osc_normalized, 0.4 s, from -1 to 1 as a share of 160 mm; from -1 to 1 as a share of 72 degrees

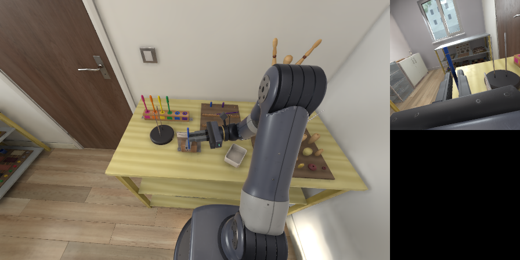R 388 201 173, -18 98 -5, 98 18 0, 14. Base. Head 4 50. Camera 18 159 662, 64 4 -77, 7 -100 0

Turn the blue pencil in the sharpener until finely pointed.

[0.007, -0.005, 0.024, -0.098, -0.029, 0.110, 0.60, 0.000, 0.000, 0.000, 0.000, 0.000]
